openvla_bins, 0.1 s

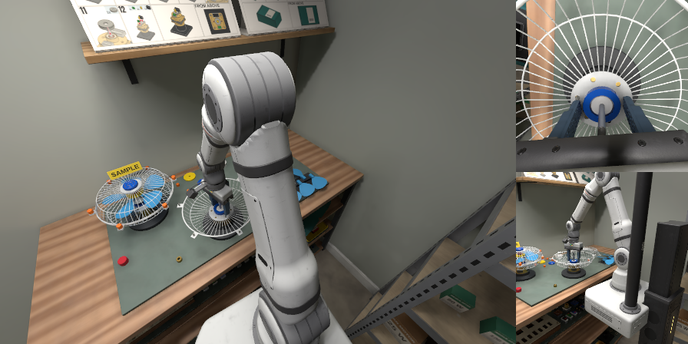R -142 132 741, 0 74 67, -77 -43 47, 60. Base. Camera 707, 0 -74 -67

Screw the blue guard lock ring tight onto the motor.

128 128 128 128 94 97 140 128 128 128
